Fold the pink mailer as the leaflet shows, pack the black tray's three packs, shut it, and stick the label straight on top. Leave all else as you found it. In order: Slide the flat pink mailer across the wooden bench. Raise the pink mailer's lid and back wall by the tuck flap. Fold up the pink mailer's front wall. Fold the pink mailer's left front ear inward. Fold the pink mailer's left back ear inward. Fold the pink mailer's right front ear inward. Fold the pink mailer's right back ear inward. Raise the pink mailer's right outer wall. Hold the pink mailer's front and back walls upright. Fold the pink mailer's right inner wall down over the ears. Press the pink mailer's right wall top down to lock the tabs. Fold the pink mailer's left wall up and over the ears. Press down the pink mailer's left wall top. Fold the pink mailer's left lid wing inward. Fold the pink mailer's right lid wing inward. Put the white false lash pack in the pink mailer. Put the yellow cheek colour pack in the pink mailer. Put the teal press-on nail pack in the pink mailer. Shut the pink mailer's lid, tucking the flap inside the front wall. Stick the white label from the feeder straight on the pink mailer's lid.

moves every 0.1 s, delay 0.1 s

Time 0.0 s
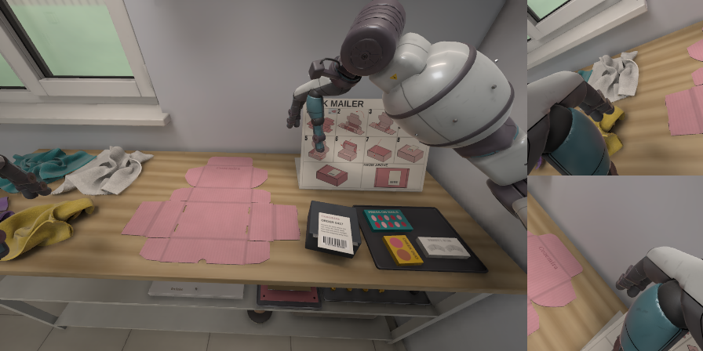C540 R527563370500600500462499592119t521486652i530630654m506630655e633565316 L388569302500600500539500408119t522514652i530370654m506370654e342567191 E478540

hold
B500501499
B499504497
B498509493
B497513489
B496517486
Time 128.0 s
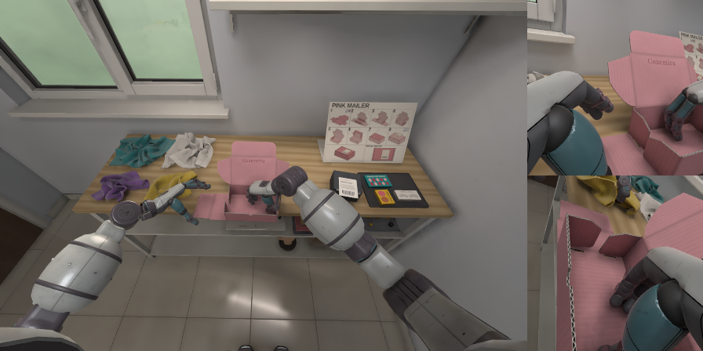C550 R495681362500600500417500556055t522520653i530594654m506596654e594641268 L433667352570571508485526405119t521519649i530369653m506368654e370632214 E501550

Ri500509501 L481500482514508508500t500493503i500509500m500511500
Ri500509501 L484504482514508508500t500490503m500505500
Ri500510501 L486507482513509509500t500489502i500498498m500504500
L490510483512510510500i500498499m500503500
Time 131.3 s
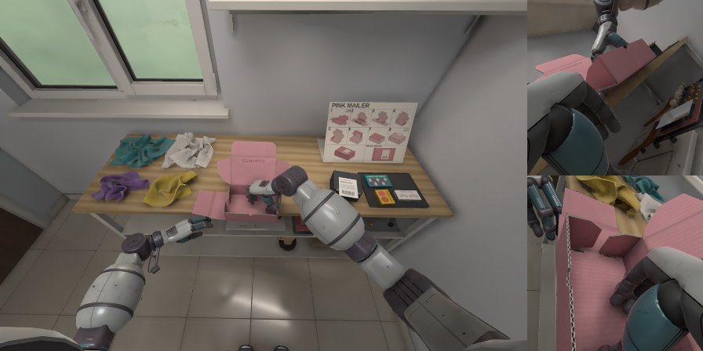C550 R495681362500600500417500555056t521520653i530597655m506596655e594641267 L431702342551573545433567467050t522480654i530409655m506409654e397648208 E501550

L503459510499507498500t500490500i500505500m499505500
L506460515498512498500t500499500i500502500m500501500
Rm500501500 L510463516497515498500t500492498i500508499m500505499
R501514499m499501500 L514466516496515498500t501483496i500514497m500507498
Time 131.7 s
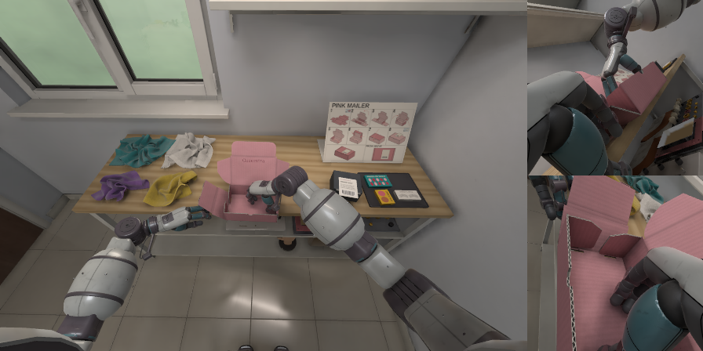C550 R495681362500600500417500555056t521520653i530597655m507596655e594641268 L434684346557573537431567474036t522472654i530415654m506416654e389644212 E501550

Ri500505500 L517470514496514498500t502479495i500515496m500508498
Rm499500500 L521475513497512498500t501487497i500508498m500504499
R501514499498500496500 L523481512497511498500t499510503i500489503m500493502e498496533
Ri501505501 L525487512497511498500m500491503e501497534
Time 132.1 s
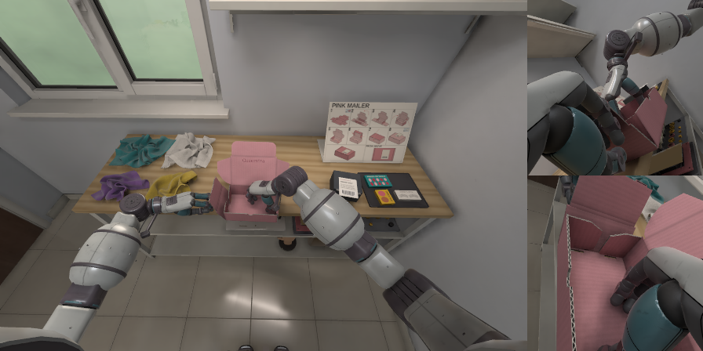C550 R495681362500600500417500555056t521520653i529596654m506597654e594641268 L442672350565573522428568484005t523453649i530430651m506424652e384641227 E501550

L524490514497511498500m500491503
Rm500500501 L523494516497511499500m500494502
L521495519498510500500t500502500
L521497520498507502500i500495501m500499500
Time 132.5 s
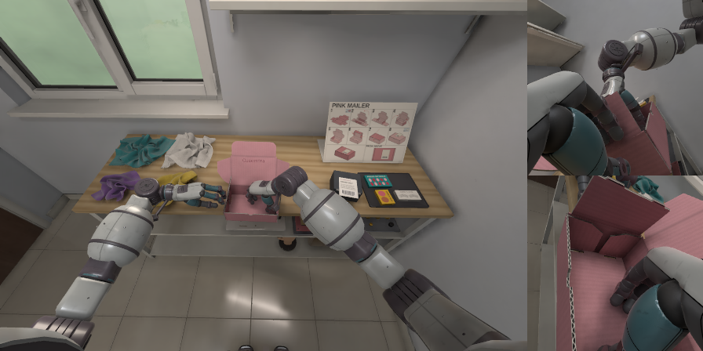C550 R495681362500600500417500556056t521520653i530596654m506596654e594641267 L452667355569572508428569493027t521466653i530422653m506415655e385640242 E501550

L521500518499503503500i500492502
L515502511i500491502
Li500493501m500502499
Ri501506501 Li500495501
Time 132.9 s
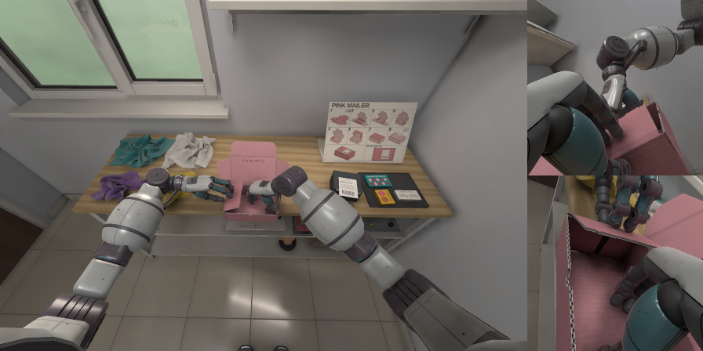C550 R494681362500600500417500556056t521520653i530596655m506596654e593641267 L458666360567574504426567496031t521467653i530416655m506414655e388639252 E501550

Ri501506501
Li500499500m500502500
L500503502499500502500i500501500m500502500
L502504502499500508500i500502500m500502500
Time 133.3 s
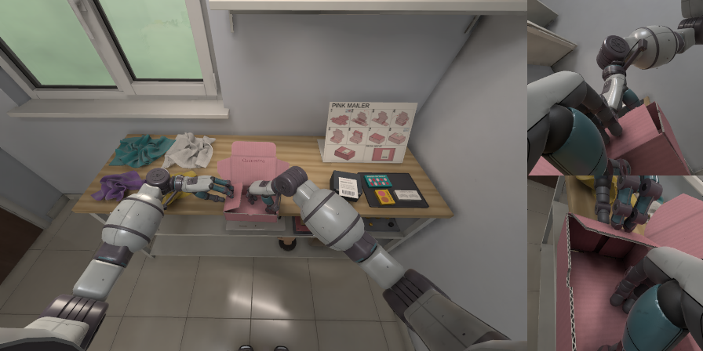C550 R495681362500600500417500556056t521520653i530596655m506596654e594641267 L458666360567574505426567496032t521467653i530413655m506416654e389640252 E501550

L504505502499500514500i500503500
L504506502499500517500i500503499
Rm499500501 L504506502499500517500m500503499
L504506502499500517500m500503500
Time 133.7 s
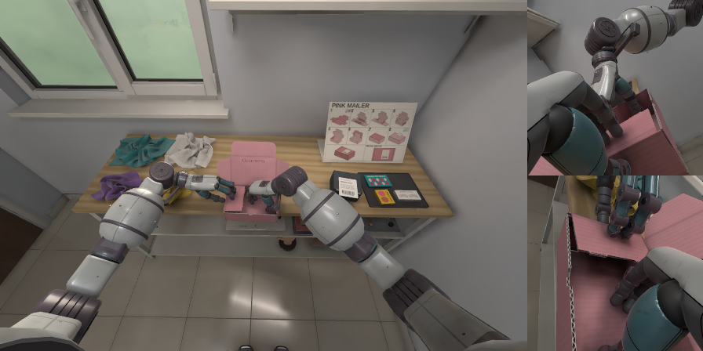C550 R495681362500600500417500556056t521520653i530596655m506597654e594641268 L458668360551586503414552495031t521467653i530416655m506416655e385637254 E501550

L505507502499500517500m500503500
L504507502499500518500
L504508501499500518500
L504509501499500517500
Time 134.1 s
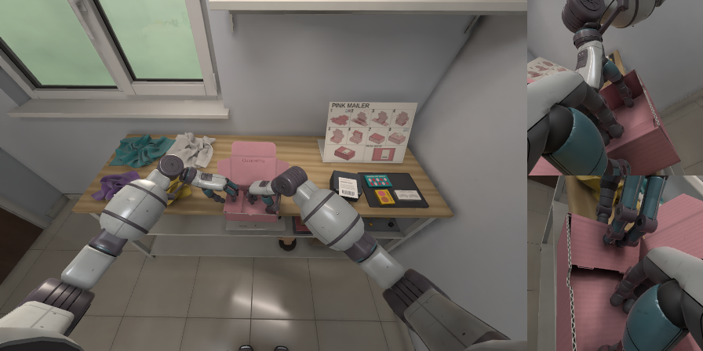C550 R495681362500600500417500556056t521520653i530596655m506596655e594641268 L460671361528596502404528494030t521467653i530417654m506417654e381632258 E501550

L503511502499500517500
L502513502499500516500
L502515502499500513500
L501517501499499510500
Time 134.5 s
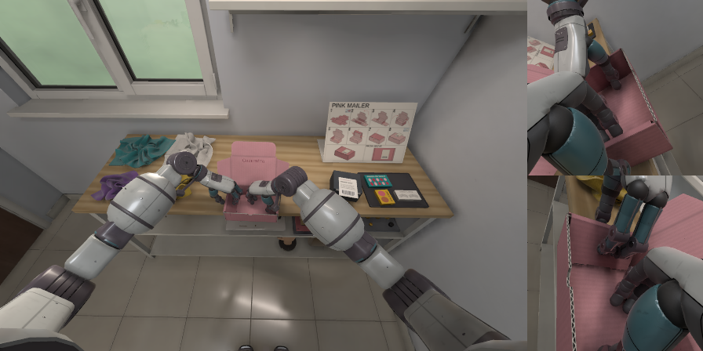C550 R494681362500600500417500556056t521520653i530596655m506596655e594641267 L460675361505600501400505494030t521467653i530417654m506417655e380629264 E501550

L500516502499499507500m500501499
L500510502499500504500
hold
Lm500502500
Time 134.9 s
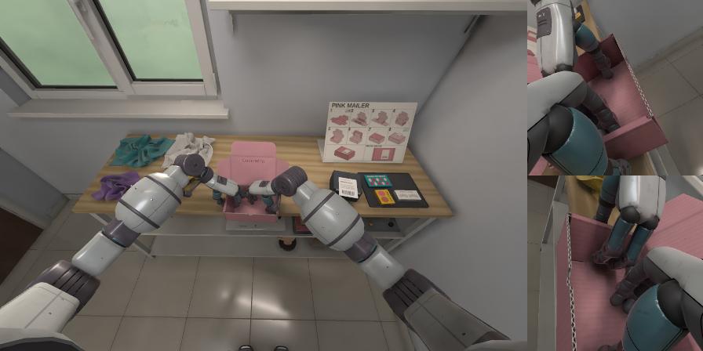C550 R494681362500600500417500555056t521520653i530596655m506597655e593641267 L460679361497600500400497494030t521467653i530417654m506416654e381629266 E501550

Rm499500500
Lt500499500m500500501
L497503501t500496500i500504500m500499500
L496503500500500499500
L495503500t500496500i500499500
Rm501500500 L495502500500500498500t500496500m500500501
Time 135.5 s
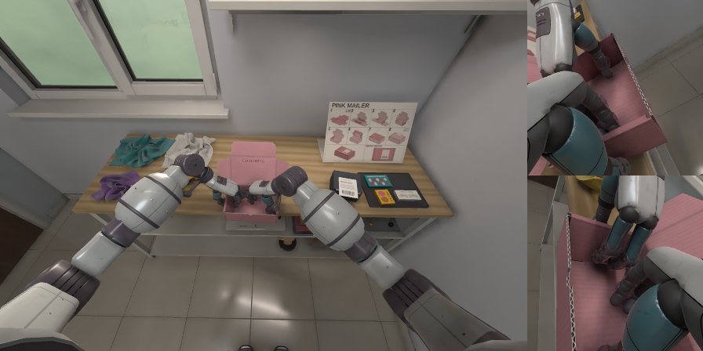C550 R494681362500600500417500556056t521520653i530596655m505596654e593641267 L460679360497600500400497494028t522464653i530417655m506414654e381629266 E501550

L494502500499500497500m500500501
L493501500499500495500t500497500m500501500
L492501501500500494500t500497500i500501500
L492500501500500494500
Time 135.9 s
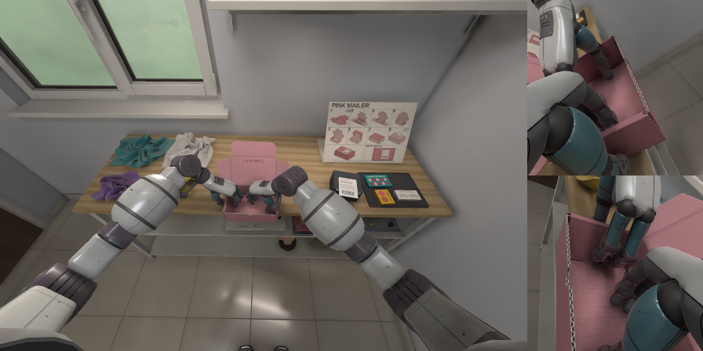C550 R494681362500600500417500556056t521520653i530597655m506596654e593641267 L458679360501600500400501494028t522461653i530414655m506411656e380629264 E501550

Ri500505500 L493499501500500494500t500497500m500503499
L495499501500500494500
Rm500500501 L496498502500500493500t499498500m500504498
R501513498i499504501 L496498502500500493500t499498500
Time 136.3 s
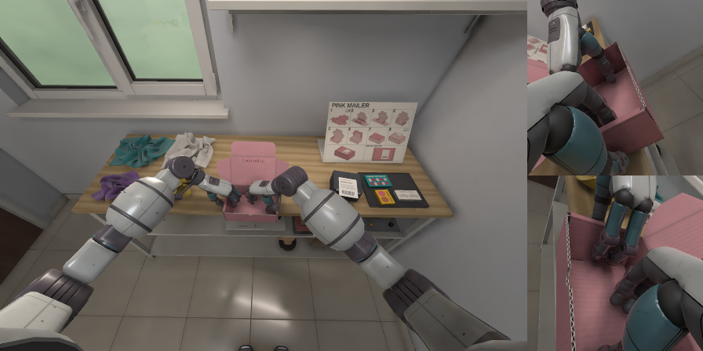C550 R495681362500600500417500556056t521520653i530597654m506596654e593641267 L457679360510600501401510494027t522457653i530411655m505409656e379630261 E501550

L496498501500499493500t500498500m500503499
Rm500501501 L497499501500499493500t500498500m500502499
L497499502t500498500
L498500502t500498500
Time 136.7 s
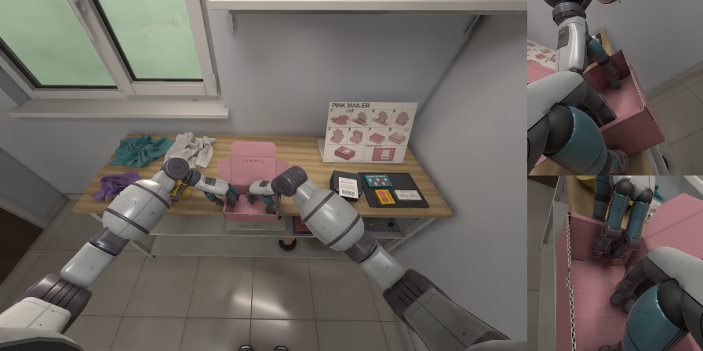C550 R495681362500600500417500556056t521520653i530596654m506596654e594641267 L457678360519598501402519494024t521455653i530411655m505409655e379631259 E501550

Lt500498500
Lt500498500m500501499
Lt500498500
Ri500504501m501501501 Lt500498500
Lt500498500m501500500
Lt500498500
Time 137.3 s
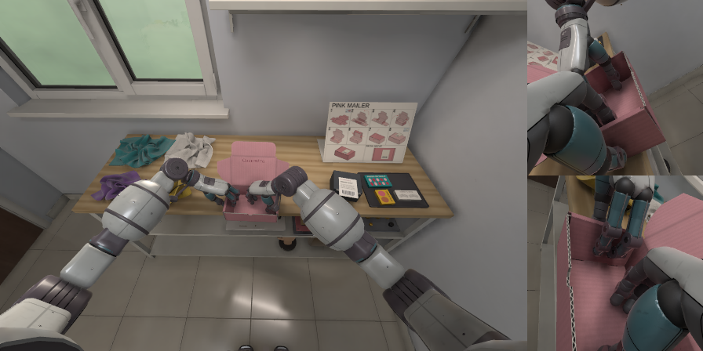C550 R495681362500600500417500556056t521520653i530597655m506596654e594641267 L457678360520598501402520494020t522451653i530412655m506408654e379631259 E501550

L499500502500500499500t500497500
L499499501500500498500t500496498i500508498m500503499
Lt501484493i500516496m500507498
L499499502500500498500t503473487i499523493m500510497
Lt504472487i499523493m500510497
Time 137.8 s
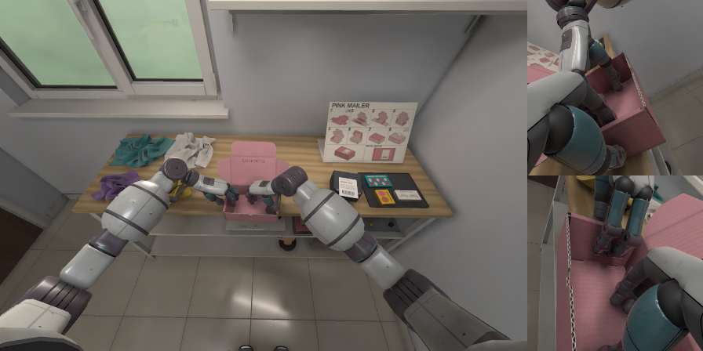C550 R495681361500600500417500556056t521520653i530596655m506596654e594641267 L457677360522598501403522494016t522449652i530413655m506410654e379631258 E501550

Rm500502501
L499498502500500498500
hold
hold
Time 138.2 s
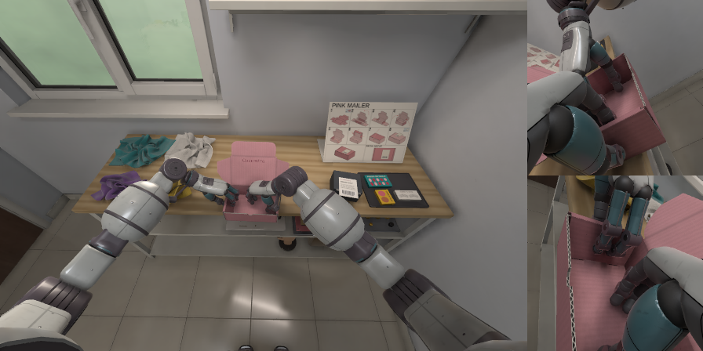C550 R495681361500600500417500556056t521520653i530597655m506596654e594641267 L457678360523597501403523494015t521448652i530414655m506411654e379631258 E501550

hold
Ri499503501 L499498501
hold
hold
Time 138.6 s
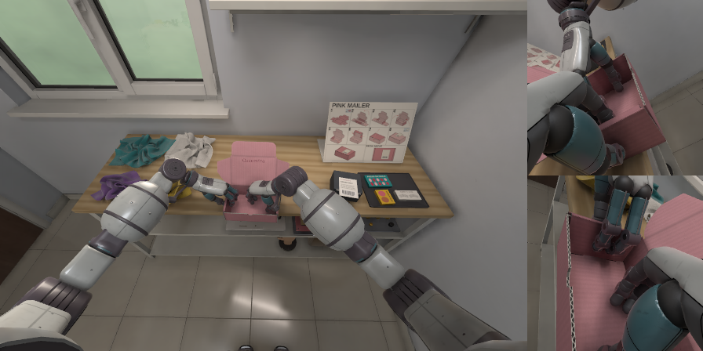C550 R495681361500600500417500556056t521520653i530596655m506596654e594641267 L457678360524597501403524494009t522447652i529419653m506415652e379631258 E501550

L500497501500500499500
Ri500504501 L501496501500500498500t503475488i500514496m500503500
L501495501
L500495501500500498500t503474488m500504499
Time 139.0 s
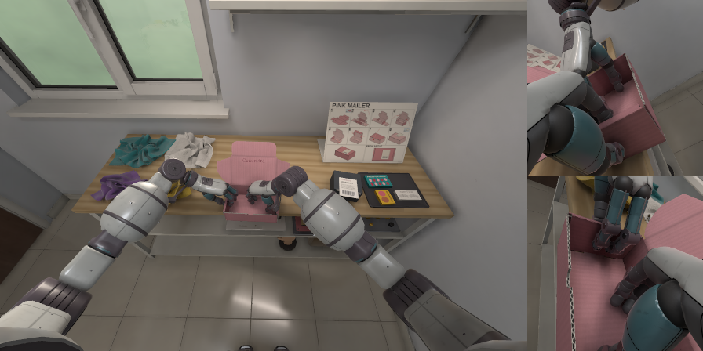C550 R495681361500600500417500555056t521520653i529596655m506596655e594641267 L457677360525597502403525494005t522446651i529422653m506418652e380631257 E501550

Rm500503501 L500495501t504473487i500515495
L501495501500500498500m500504498
L501494501m500505498
L500494501500500498500
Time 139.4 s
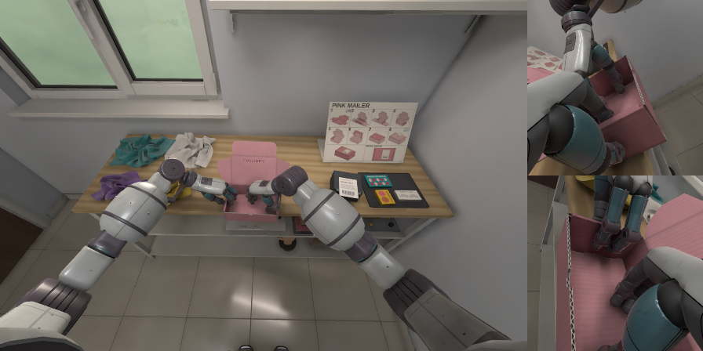C550 R495681361500600500417500555056t521519653i529596655m506596655e594641267 L457677360526597502404526494005t522445651i530422654m506418652e380632257 E501550

Ri501505501m499503501 L500495501
hold
hold
L502498501500500506500
Rm500503500 L504501501499501512500
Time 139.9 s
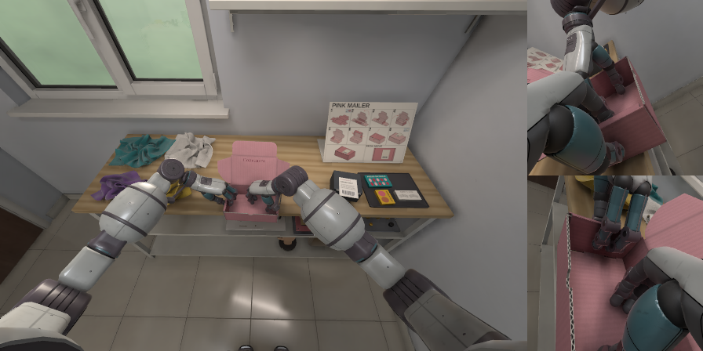C550 R495681361499600500417500556056t521519653i530596655m506596655e594641267 L456677360527596502404527494005t522445651i530422654m506418653e380632257 E501550

L505502501499501515500
Ri500505500 L505505501499500516500
L505508500499500517500
L505511500499500517500
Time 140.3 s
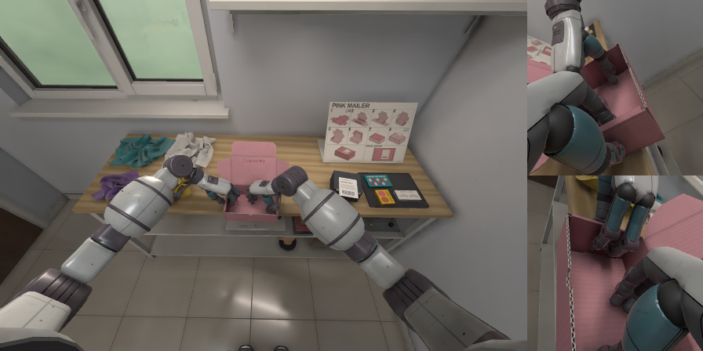C550 R495681362500600500417500556057t521519653i530596655m506598655e594641268 L457678360507600501400507494004t522445651i530423653m506419652e379629263 E501550

Rm500500501 L504514501499500516500
Ri501504501m500499501 L504516501498500515500i500516495m500503500
L503519501498500514500
Rm501498501 L503521500498500513500
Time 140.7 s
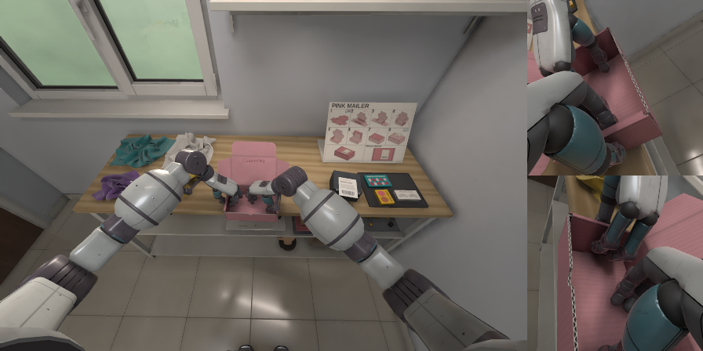C550 R495681362500600500417500556058t521519653i529597654m505599654e594642268 L457678361486599500401486494004t522446652i530424653m506420651e380627270 E501550

Ri501503501m501497501
Rt500501500i501502500m501499500 L500515500499500504500
Rt500505500i500498500m500498500 L499515500
Rt500508500i500496500m500497500
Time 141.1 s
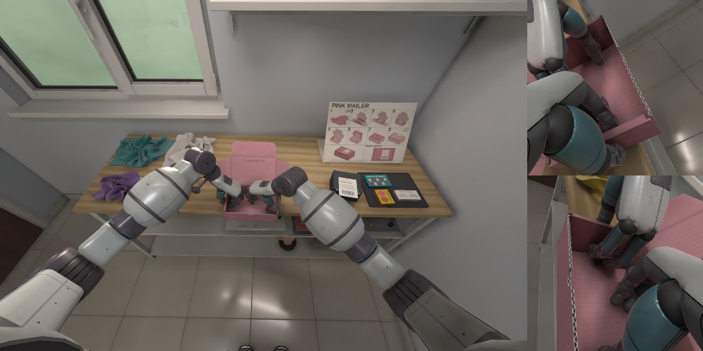C550 R495681362500600501417500556058t521519653i530597654m505599654e594642268 L458679361476597499403476493004t521448652i530425652m506421652e382626273 E501550

Rt500509499i500494500 Lt503477491i499510497m500501500
Rt501506499 L499512500500501495500t501492497i500503499
Rt500502500i501496500m501497500 L499509500500501489500t500501500i500499500m500499500
Rt500498500i501498500 L499505500500500486500
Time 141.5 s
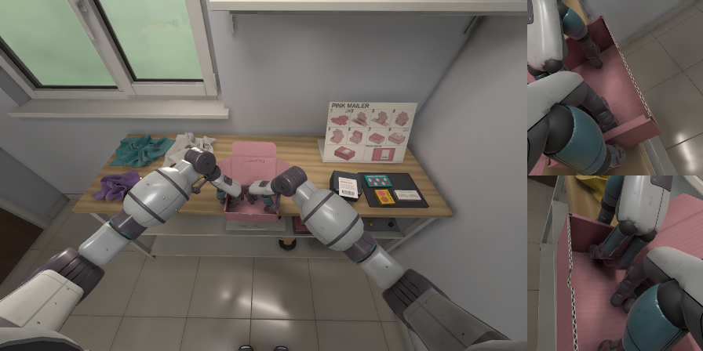C550 R494681362500600500417500556049t522527652i529596654m505597654e593642268 L458679361478598499403478494005t521449652i530426652m506421652e382626272 E501550

Rt500496500 L500499500500500486500i500498500m500498500
Ri500500501 L500499500500500490500t501499499m500498500
Rt500496501m500500501 L500500501500500495500t501500499i500497500m500497500
L500502500500500497500t501507499i500491501m500492501
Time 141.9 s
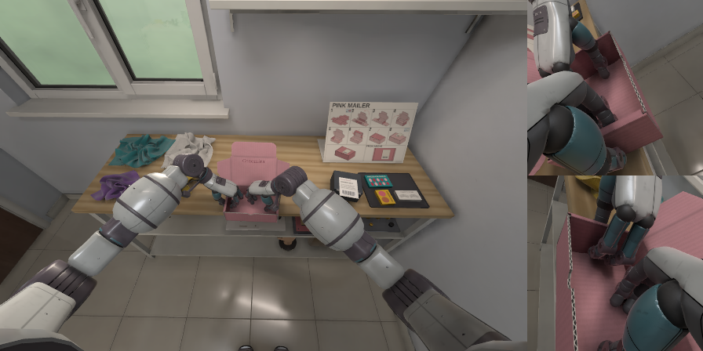C550 R495681361500600500417500556050t522524652i530595654m506596654e594641267 L459679360497600500400497494012t521454653i530424652m506419652e380628266 E501550

Rt500497501i500501501 L500499500t501516499i500486502m500488502
L498483500500500501500t501524499i500484502m500486502
Rt500497500i500501500 L498481501t500516500
L499491501t499507501i500495501
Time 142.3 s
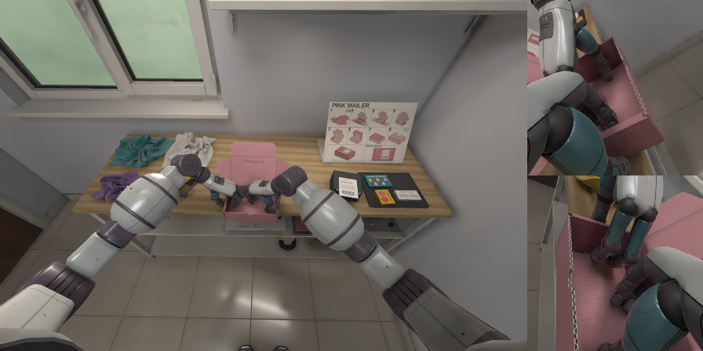C550 R494681362500600500417500556054t522521653i530595654m506596654e594641267 L459676360499600500400499494040t522469652i530410654m506407653e379628265 E501550

Ri501502501 Li499500500m500500501
Rt500499500m500500501 Lt500499501i500502500
R500501501500500500500 L500501501m500502500
Li500502500m500503500
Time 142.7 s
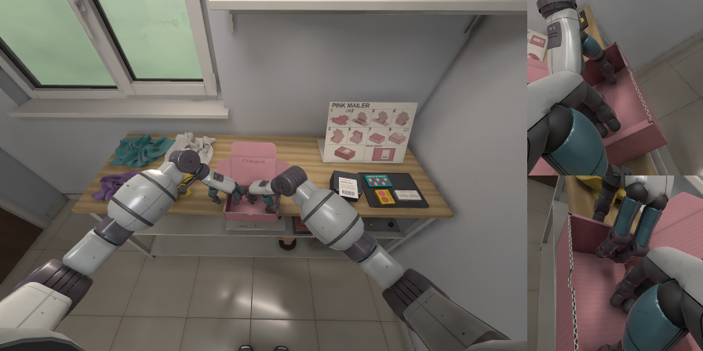C550 R494681362500600500417500556056t522520653i530596654m506596654e594641267 L458674360498600500400498494051t521476653i530406654m506403655e378627266 E501550

Li500503500m500503500
Lm500503500
Ri499500499m500500499 Lm500503500
L500502499
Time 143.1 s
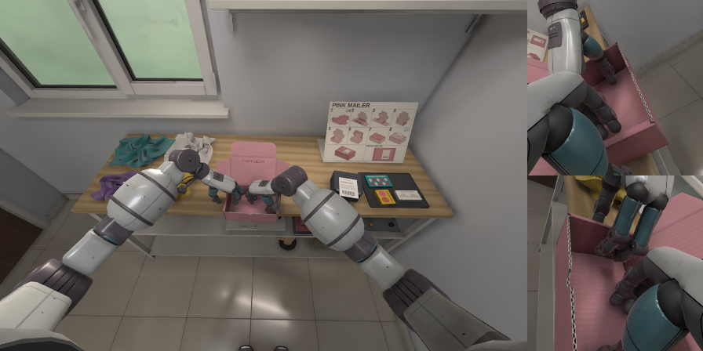C550 R494681361500600500417500556057t522519653i531597655m506596655e594641267 L459673360498600500400498494047t521476653i530409654m506407654e378626266 E501550

R501504499499500499500i499499499 L497494500500501501500
R501508498498500498500 L491483500500502503500
R502511496498500498500i500499500 L488475500499503505500
R503514495498500497500 L487474500499504505500
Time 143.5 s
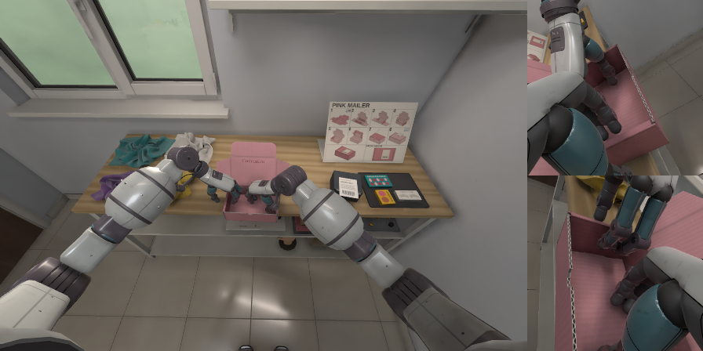C550 R494681362501600500417501556056t522519653i530597654m506596654e593641268 L457669360496600501400496495046t521476653i530409654m506409654e377625267 E501550

R503515495i501499501 L489487501499503504500
R503515496 L490504502499503503500
R503515496497499497500i501497501m500499501 L495516501
R502515497 L500514502
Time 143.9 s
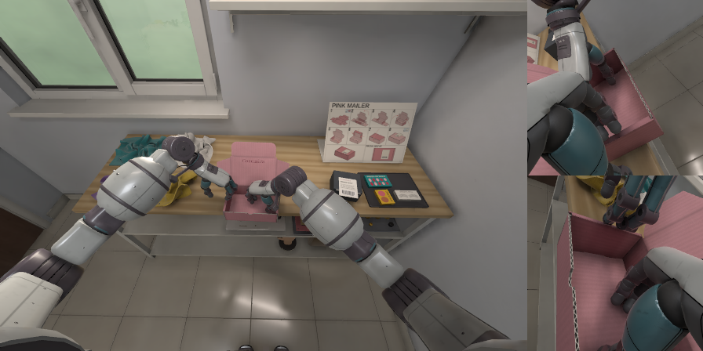C550 R495681362500600500417500556057t522519653i529598654m506597654e593641268 L452664360490600500400490500046t521476653i530409654m506409654e374621270 E501550

L500515502
Ri502495501
L496500502499498501500i499497501m500496503
Ri502494501 L493484501499495499500i499496501m500495503
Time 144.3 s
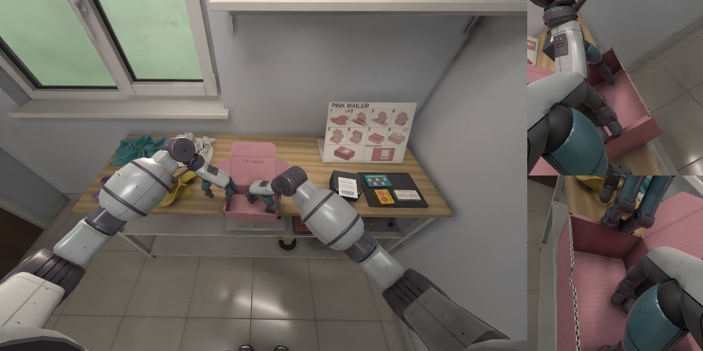C550 R494681362500600500417500556058t521519653i529599655m506597654e593641268 L452665361492600500400492501043t521476653i530412654m506412652e375622271 E501550

Rt500501500i502494500 L491478501499490496500m500496503
L491483501498486493500i501500500m500499500
L491493500497484491500m500501499
L491497500498483490500i500501500
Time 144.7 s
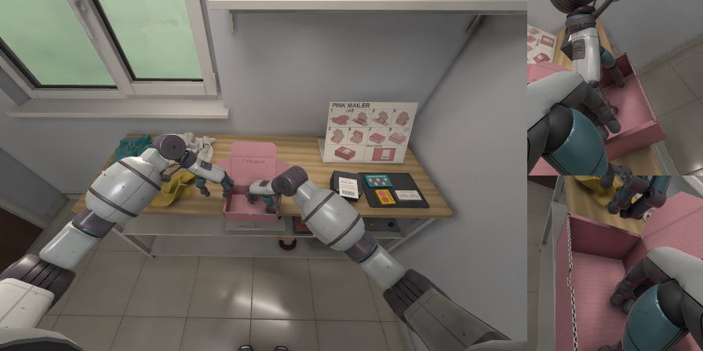C550 R495681362499600500417500556057t522519653i530597655m506595655e594641267 L450658360498600497401498488047t521475653i530408655m506407656e371620266 E501550

Ri502494500 L491497500498483489500
L491498500498484489500
Rt499502500m499501500 L492497500498484490500
Rm499502500 L492498499497483490500
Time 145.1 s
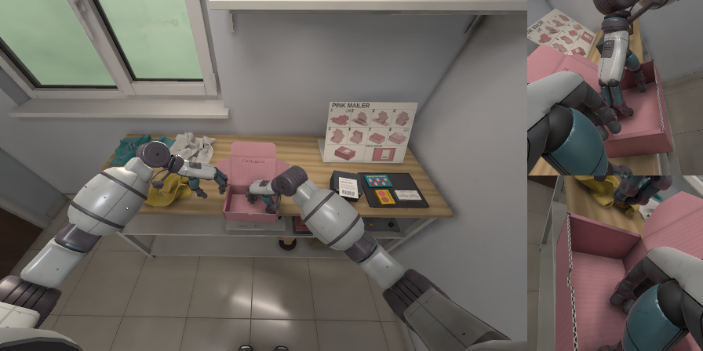C550 R495681362500600500417500556056t522519653i530597655m506595654e594641267 L447657359514599496407512465046t521475653i530409655m506408655e368623255 E501550

L492498500496483490500
L492498502496484490500
Ri501493500 L492498506495484491500
L493498509493484492500
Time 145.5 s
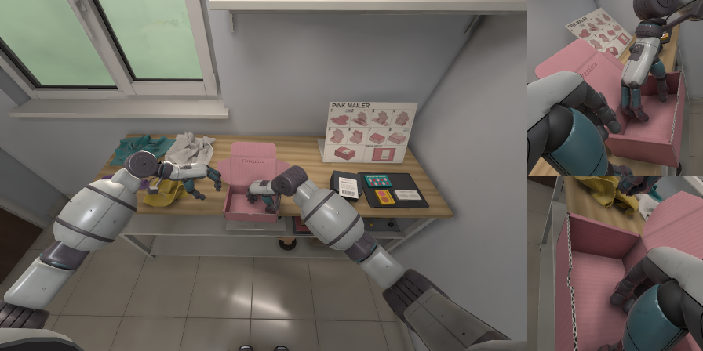C550 R495681362500600500417500556056t521520653i530597655m505596654e594641267 L444655359529595496421522443046t521475653i530409655m506408655e367625245 E501550

Rm500501501 L493498511491484493500
L494498514489485494500e506505500
Ri501492500 L494499515488486494500
Rt500500499m501502501 L494498516488486495500
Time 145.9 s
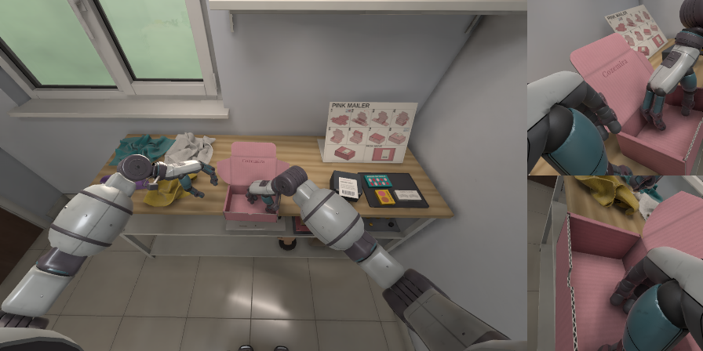C550 R495681362500600500417500556056t521520653i530597655m505596654e594641267 L441653363541591493439521424046t521475653i530409655m506408655e368627243 E501550

L494499516488485495500
Rt500499500 L495498517489485495500
L495499516489486495500
Rm500502500 L494498516488486495500
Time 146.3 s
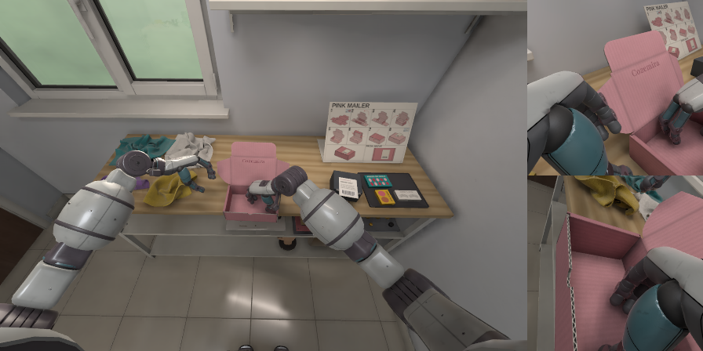C550 R495681362500600500417500556055t521520653i530597655m506596655e594641267 L439652369551585487458511410046t521475653i530409655m506408655e370628246 E501550

Ri501492499 L494498516488486494500
Rm500502500 L494498517488485494500
L495500517488485495500
Rt501500500 L495501518489486495500
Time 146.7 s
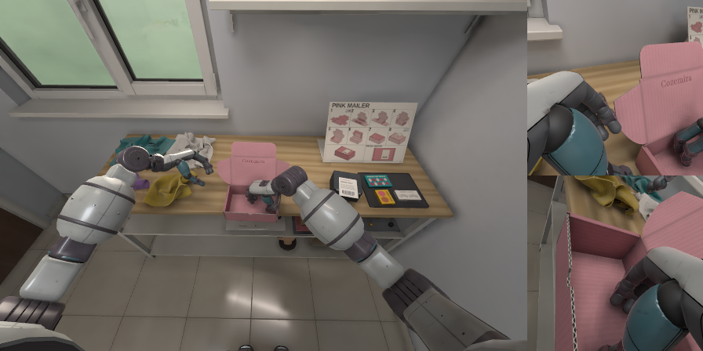C550 R495681362500600500417500556056t521520653i530597654m506596654e594641267 L437651375561577484478498403046t521475653i530409655m506408655e372629250 E501550

Rm500502501 L498508526490488495500
L501517536491489496500
Ri501491500 L506526543494493498500
R503515495497499496500 L508531545
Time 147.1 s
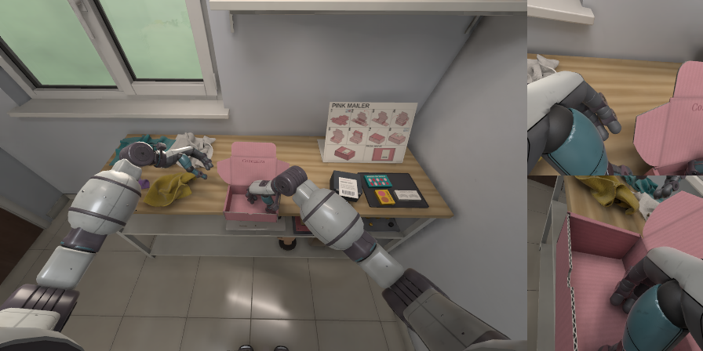C550 R495681362500600500417500556056t521520653i530597654m506596654e594641268 L436653386570570485495483402046t521475653i530409655m506408655e377630257 E501550

L508525533
Rm499502501 L504512516
hold
hold
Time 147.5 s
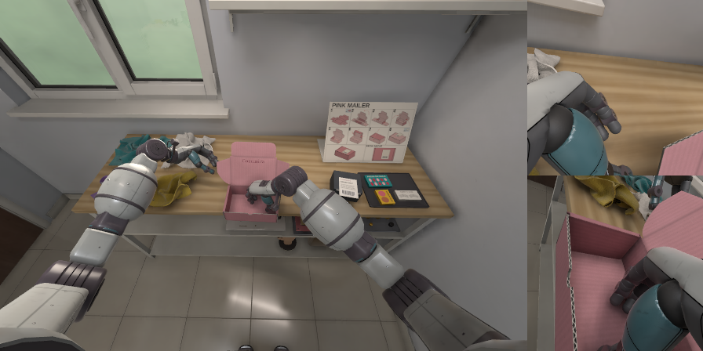C550 R494681362500600500417500556057t522519653i530597655m506596654e594641267 L439662399571569484497481402046t521475653i530409655m506408655e385630268 E501550

Ri500491500
hold
Rm500501501
hold
